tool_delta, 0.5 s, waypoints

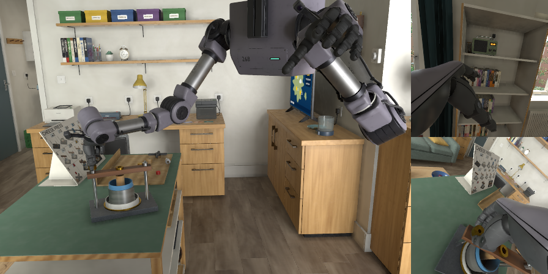R -442 411 1247, -1 100 0, -31 0 95, 21, tips 14 30 124, 22 65 125, 5 66 125, -12 43 56, -28 40 51. L 161 9 582, -66 59 -46, -24 42 87, 96, tips 15 12 123, 26 -105 124, 5 -106 125, -16 -106 122, -40 -102 103. Base. Camera 607, -1 24 97, 100 2 0

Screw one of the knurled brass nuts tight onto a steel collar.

R500502499500499578485t505531487i499485495m500483493r500499500l500500500 L500500500500500500500 B500500500
